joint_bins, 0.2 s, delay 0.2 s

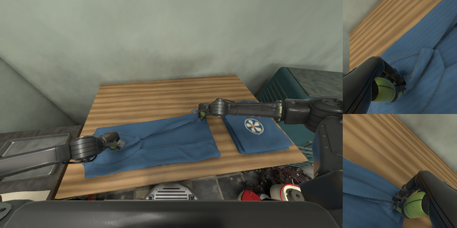R joints 83 44 -113 101 37 -48 78, 527 -181 26, 1 0 -100, 99 12 1, 0, tips 14 39 125, 22 50 126, 5 50 126, -13 47 122, -28 49 109. L joints 42 77 -78 140 -155 69 -98, 320 267 40, -11 -1 -99, -99 -11 11, 0, tips 14 -43 124, 21 -53 126, 2 -49 126, -13 -47 122, -28 -49 110. Torso joints 433. Base. Head 0 52. Camera 98 1 595, 62 0 -79, 0 -100 0

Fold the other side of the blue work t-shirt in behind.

127 130 128 132 126 126 129 0 128 128 128 128 128 128 128 128 128 128 128 128 128 128 128 128 128 128 128 128 128 128 0 128 128 128 128 128 128 128 128 128 128 128 128 128 128 128 128 128 128 128 128 128
